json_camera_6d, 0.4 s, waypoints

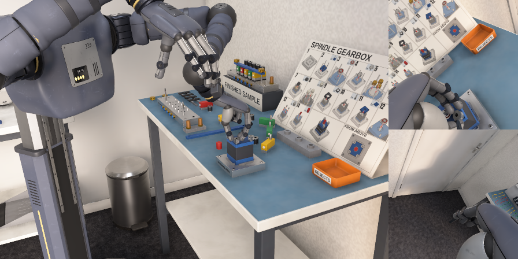R -15 -100 747, 5 92 38, 87 15 -47, 96, tips 15 -12 123, 21 106 124, 4 106 125, -13 107 122, -28 104 102. L 120 18 1149, 5 92 38, -96 15 -24, 13, tips 14 -32 125, 24 -59 125, 6 -61 125, -10 -43 56, -22 -42 51. Base. Camera 575, -5 -92 -38
{"right": {"position": [-0.015, -0.100, 0.747], "rotation": [0.489, -0.358, 0.795, 0.870, 0.145, -0.470], "gripper": 0.096, "thumb": [0.015, -0.012, 0.123], "index": [0.021, 0.106, 0.124], "middle": [0.004, 0.106, 0.125], "ring": [-0.013, 0.107, 0.122], "little": [-0.028, 0.104, 0.102]}, "left": {"position": [0.120, 0.018, 1.149], "rotation": [0.282, 0.353, -0.892, -0.958, 0.152, -0.243], "gripper": 0.013, "thumb": [0.014, -0.032, 0.125], "index": [0.024, -0.059, 0.125], "middle": [0.006, -0.061, 0.125], "ring": [-0.010, -0.043, 0.056], "little": [-0.022, -0.042, 0.051]}, "base": [0.000, 0.000, 0.000]}

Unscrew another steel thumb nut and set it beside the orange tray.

{"right": {"position": [-0.015, -0.100, 0.748], "rotation": [0.490, -0.358, 0.795, 0.870, 0.145, -0.471], "gripper": 0.096, "thumb": [0.015, -0.012, 0.123], "index": [0.021, 0.106, 0.124], "middle": [0.004, 0.106, 0.125], "ring": [-0.013, 0.107, 0.122], "little": [-0.028, 0.104, 0.102]}, "left": {"position": [0.120, 0.018, 1.150], "rotation": [-0.532, 0.347, -0.773, -0.845, -0.167, 0.507], "gripper": 0.016, "thumb": [0.014, -0.031, 0.125], "index": [0.024, -0.062, 0.125], "middle": [0.006, -0.062, 0.125], "ring": [-0.010, -0.041, 0.062], "little": [-0.021, -0.039, 0.056]}, "base": [0.000, 0.000, 0.000]}
